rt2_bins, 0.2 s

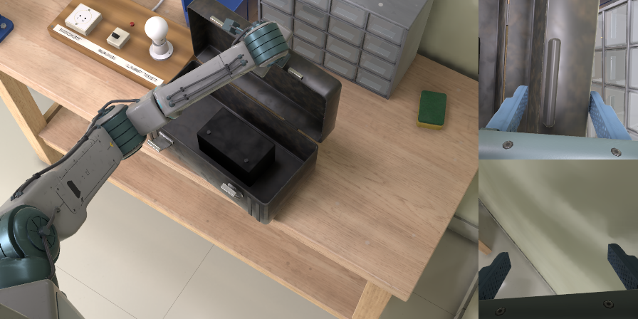R 431 -377 526, 68 -4 -73, 13 -98 17, 110. L 588 673 303, 16 50 -85, 71 54 45, 67. Camera 364 -210 1564, 7 45 -89, 98 -22 -3

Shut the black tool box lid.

0 128 128 128 128 128 128 0 101 108 129 134 113 126 101
